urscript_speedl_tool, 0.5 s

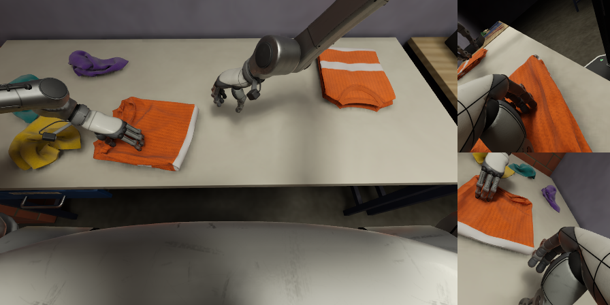R 1 477 423, 0 100 0, -86 0 51, 48, tips 13 19 134, 25 83 135, 6 83 135, -12 84 131. L -360 584 333, 5 100 0, -100 5 6, 82, tips 10 1 134, 25 -98 135, 7 -97 135, -12 -98 131. Base. Head 0 62. Camera 1429, 0 89 47, 100 0 0

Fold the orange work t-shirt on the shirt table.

speedl(in_tool([0.000, 0.000, 0.000, 0.00, 0.00, 0.00]), a=5) # right
rq_move(136) # right
set_thumb([0.000, 0.000, 0.000]) # right
set_index([0.000, 0.000, 0.000]) # right
set_middle([0.000, 0.000, 0.000]) # right
set_ring([0.000, 0.000, 0.000]) # right
speedl(in_tool([0.000, 0.012, 0.000, 0.00, 0.00, 0.00]), a=5) # left
rq_move(16) # left
set_thumb([-0.002, 0.005, -0.001]) # left
set_index([0.000, -0.006, 0.000]) # left
set_middle([0.000, -0.007, 0.000]) # left
set_ring([0.000, -0.007, 0.000]) # left
set_base([0.000, 0.000, 0.000])
set_head([0.00, 0.00])
